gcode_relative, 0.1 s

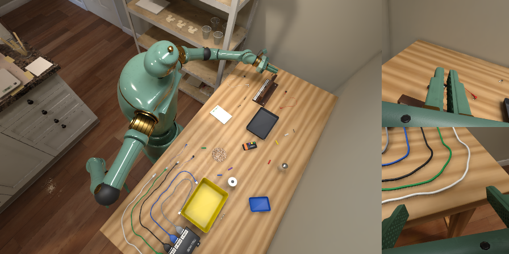R 34 -565 52, 67 -54 -51, -50 -83 23, 110. L 712 453 175, 98 -13 -17, -13 -99 0, 7. Base. Camera 425 -542 1108, -12 42 -90, 96 29 1

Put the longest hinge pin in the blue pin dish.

T2 G91 G1 X0.0 Y0.3 Z0.4 A0.6 B3.4 C0.3 S0.0
